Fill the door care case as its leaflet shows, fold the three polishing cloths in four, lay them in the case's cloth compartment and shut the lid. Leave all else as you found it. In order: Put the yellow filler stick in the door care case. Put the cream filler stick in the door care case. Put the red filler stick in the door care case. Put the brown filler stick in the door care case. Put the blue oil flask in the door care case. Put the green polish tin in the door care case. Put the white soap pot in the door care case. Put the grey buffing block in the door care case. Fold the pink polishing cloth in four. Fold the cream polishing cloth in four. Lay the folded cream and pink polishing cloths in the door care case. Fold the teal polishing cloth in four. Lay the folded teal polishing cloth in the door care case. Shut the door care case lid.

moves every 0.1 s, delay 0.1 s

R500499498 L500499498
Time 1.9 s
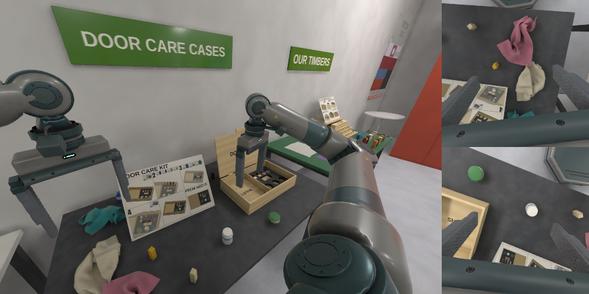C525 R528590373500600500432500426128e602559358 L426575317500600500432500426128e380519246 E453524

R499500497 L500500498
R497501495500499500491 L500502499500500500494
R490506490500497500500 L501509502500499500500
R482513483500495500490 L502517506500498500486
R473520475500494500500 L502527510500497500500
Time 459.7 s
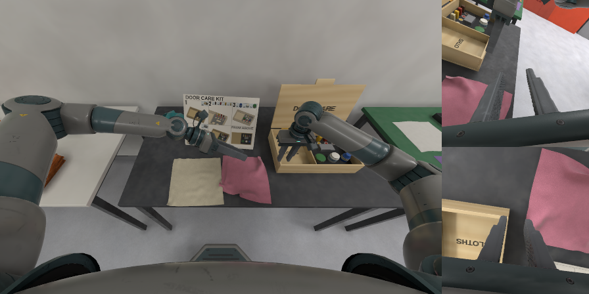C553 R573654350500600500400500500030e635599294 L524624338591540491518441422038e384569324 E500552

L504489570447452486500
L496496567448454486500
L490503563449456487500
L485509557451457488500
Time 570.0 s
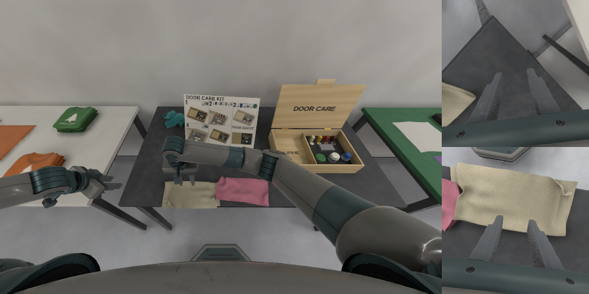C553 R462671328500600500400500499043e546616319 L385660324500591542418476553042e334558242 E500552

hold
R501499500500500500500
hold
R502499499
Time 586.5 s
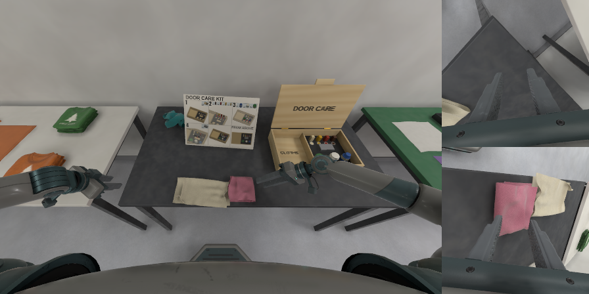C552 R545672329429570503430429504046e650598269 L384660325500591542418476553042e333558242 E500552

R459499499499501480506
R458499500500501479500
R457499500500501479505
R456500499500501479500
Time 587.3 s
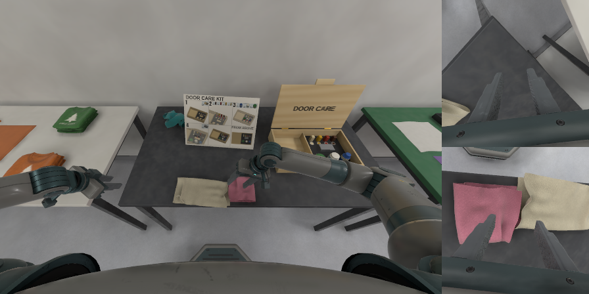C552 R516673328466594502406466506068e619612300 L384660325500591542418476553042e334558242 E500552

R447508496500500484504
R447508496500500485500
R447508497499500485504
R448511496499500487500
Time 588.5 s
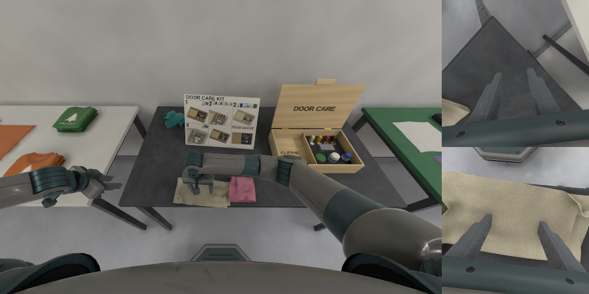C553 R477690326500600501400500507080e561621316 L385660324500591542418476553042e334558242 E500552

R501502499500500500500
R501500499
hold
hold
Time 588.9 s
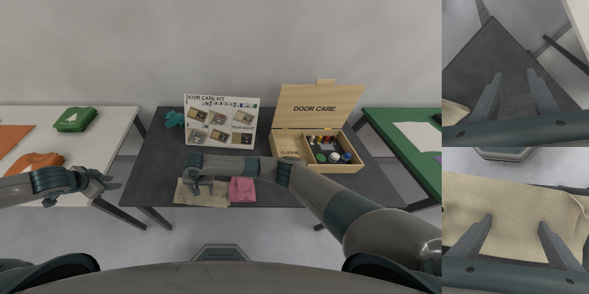C553 R477691326500600501400500507080e561621315 L385660324500591542418476553042e334558242 E500552

hold
hold
hold
R502499499
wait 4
R501501499
R501502499
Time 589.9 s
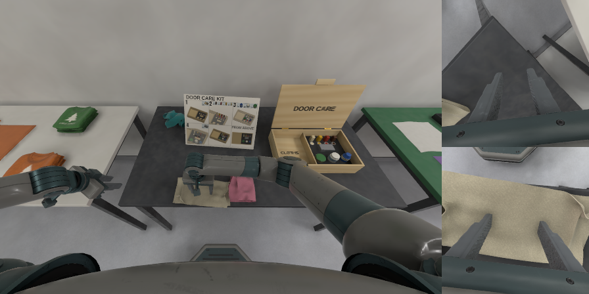C553 R477691326500600501400500507080e561621315 L385660324500591542418476553042e334558242 E500552

R501503499
R500504500
R500504500
R501504499500500500494
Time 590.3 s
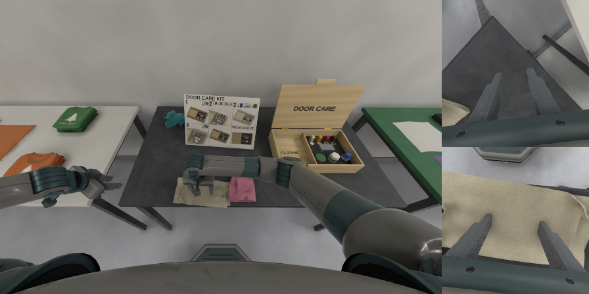C553 R477692326500600501400500507080e561622315 L385660325500591542418476553042e334558242 E500552

R502504499
R503504499500500500494
R504503499
R506503499500500500494
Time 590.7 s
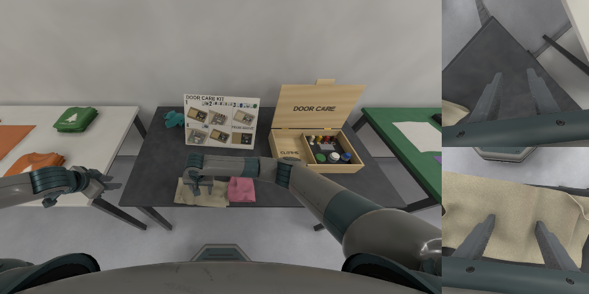C552 R477692327500600500400500507070e561622315 L385660325500591542418476553042e334558242 E500552

R506503499
R506503499500500500495
R506502499
R506503498500500500495
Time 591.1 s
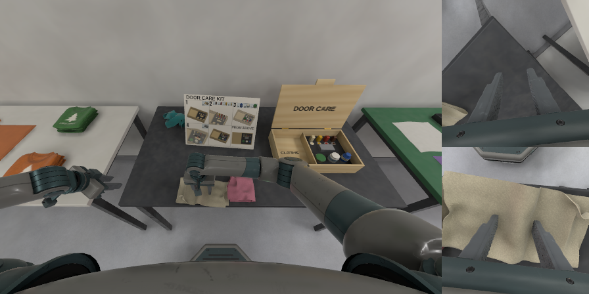C552 R478692326500600500400500507059e562622315 L385660325500591542418476553042e334558242 E500552

R506503498
R505503498500500500494
R506503499
R506503499500500500496
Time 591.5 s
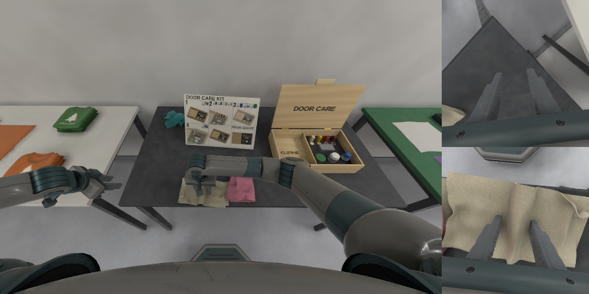C552 R479692326500600500400500507048e564622315 L385660325500591542418476553042e334558242 E500552

R506503499
R506503499500500500494
R506503499
R506503499500500500495
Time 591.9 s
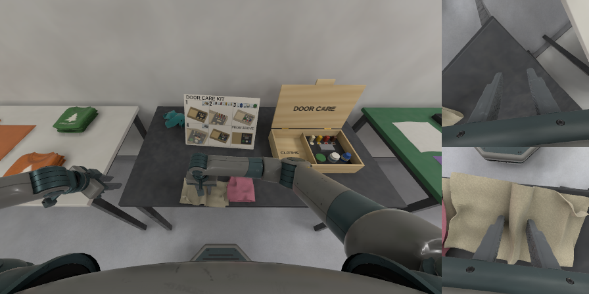C552 R480692326500600500400500507038e565622315 L385660325500591542418476553042e334558242 E500552

R506503498
R505503498500500500495
R506503498
R505503499500500500495
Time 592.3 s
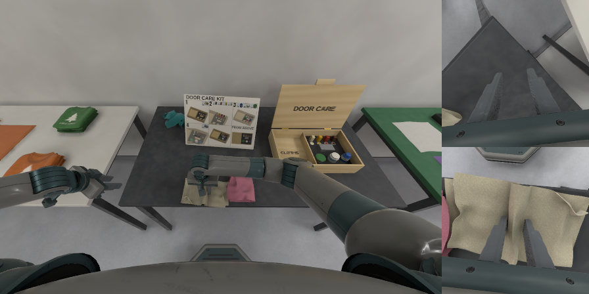C552 R481692326500600500400500507028e566622315 L385660325500591542418476553042e334558242 E500552

R506503499
R506503499500501499494
R506503499
R506503499500500500495
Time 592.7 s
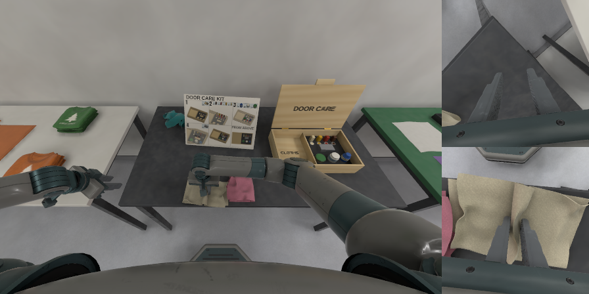C552 R483692326500600500400500507018e567622315 L385660325500591542418476553042e334558242 E500552

R506503499500500500500
R506503499500500500496
R507503499
R508503499500500499497
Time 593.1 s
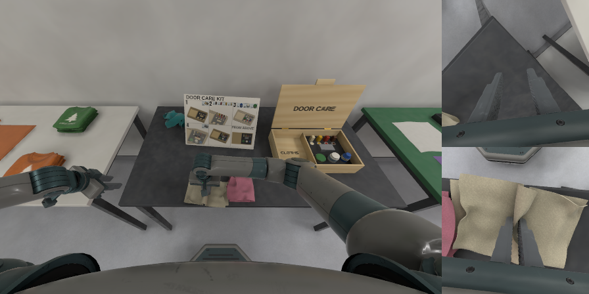C552 R484692326500600500400500507010e568622315 L385660325500591542418476553042e334558242 E500552

hold
R505503499500500500497
hold
hold
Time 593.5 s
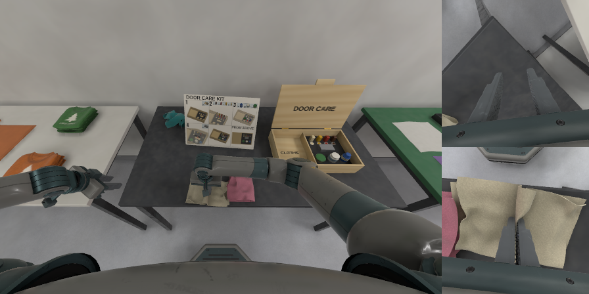C552 R485692326500600500400500507003e569622315 L385660325500591542418476553042e334558242 E500552

hold
R502498499
R504496499500500499504
R505488499
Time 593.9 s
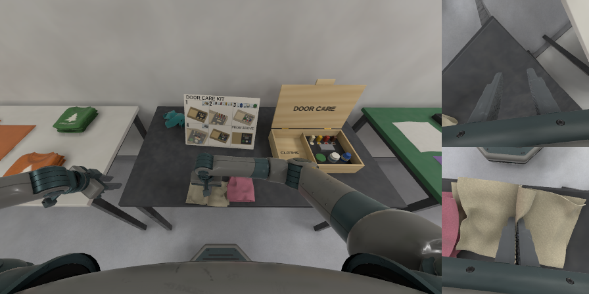C552 R485692326500600500400500507003e570622314 L385660325500591542418476553042e334558242 E500552

R506479499
R507473499
R510472500500501501500
R513472500500501502500
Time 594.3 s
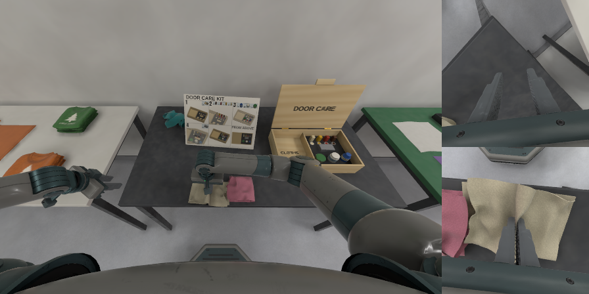C553 R487685326500600500400500507003e571621316 L385660325500591542418476553042e334558242 E500552

R516472501500500503500
R518473501500500503500
R520475501500500503500
R522478500500500504500e527489502
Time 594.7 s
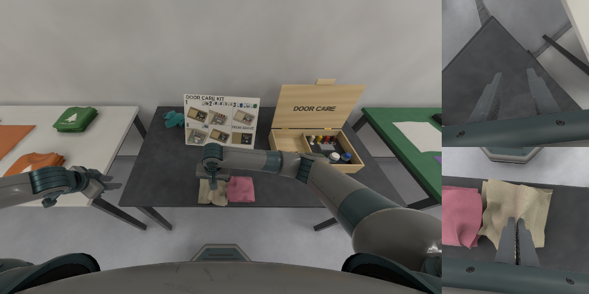C553 R492676326497600501400497507003e578618317 L385660324500591542418476553042e334558242 E500552

R523480500500500504500
R525482501500500504500
R527483501500500504500
R527486501500500504500
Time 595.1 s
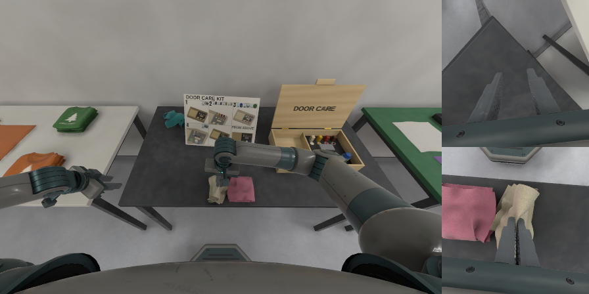C553 R500670327492600501401492507003e588614317 L385660324500591542418476553042e334558242 E500552

R526490501500500504500
R521493501500500503500
R515496500501500502500
hold
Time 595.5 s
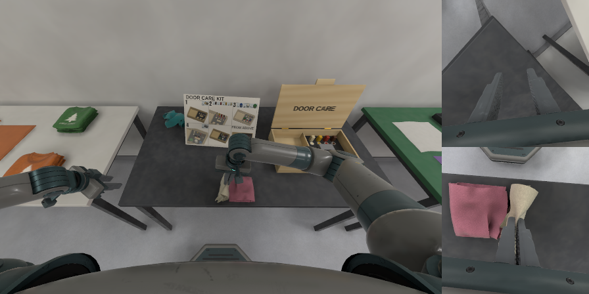C553 R508666327488599501401488507003e598612314 L385660325500591542418476553042e334558242 E500552

R503499499500500501500
hold
hold
hold
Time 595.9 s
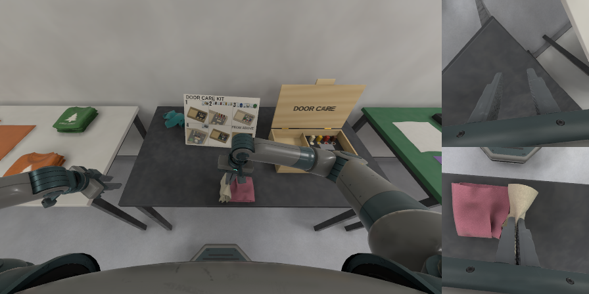C553 R509666327487599501401487507003e601612313 L385660325500591542418476553042e334558242 E500552

hold
hold
R501499499
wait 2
R504499500501500502500
R507499500501500504500
R513499501501499508500
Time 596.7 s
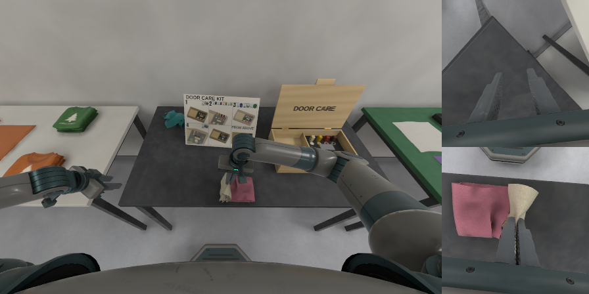C553 R509666328486599501401486507003e601612313 L385660324500591542418476553042e334558242 E500552

R519499501501499512500
R523500502501498515500
R525501502501498516500
R524504502501498517500
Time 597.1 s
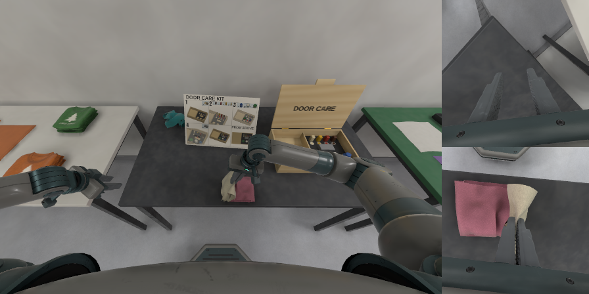C553 R515666328473596502404473506003e613611306 L385660324500591542418476553042e334558242 E500552

R523506502501499518500
R522509502501499518500
R522510501501499518500
R521512502501499518500
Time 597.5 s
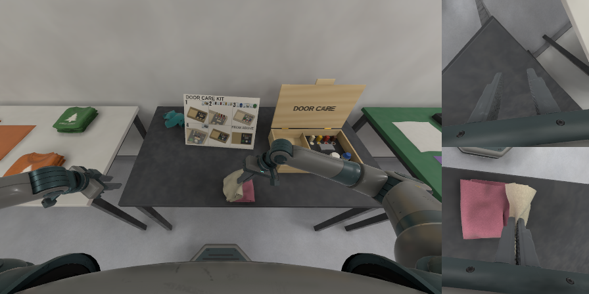C552 R522669329454589502411454504003e629610293 L384660325500591542418476553042e334558242 E500552

R520513501501499519500
R519515502501499519500
R518516502501499519500
R516517502501499518500
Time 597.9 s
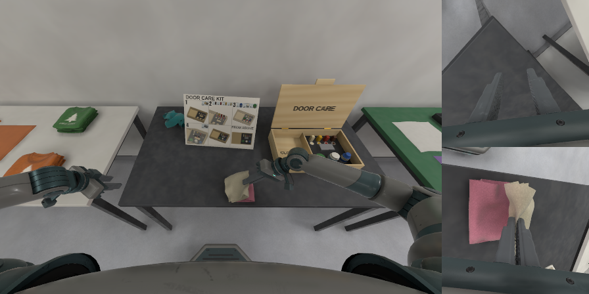C552 R529674330436577501423436502003e639608280 L384660325500591542418476553042e333558242 E500552

R514517502501499517500
R512518501501499516500
R510516501501500514500
R507513500501500510500
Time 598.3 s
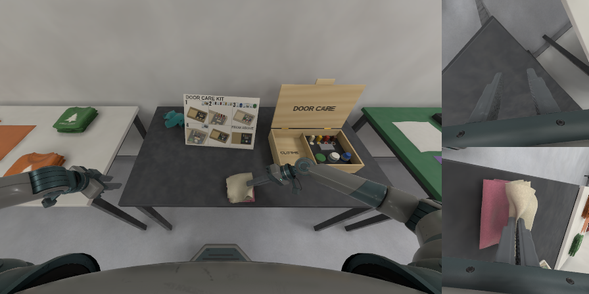C552 R533680331422562500438422501003e641610272 L384660325500591542418476553042e333558242 E500552

R504508500501500507500
R502504500
hold
hold
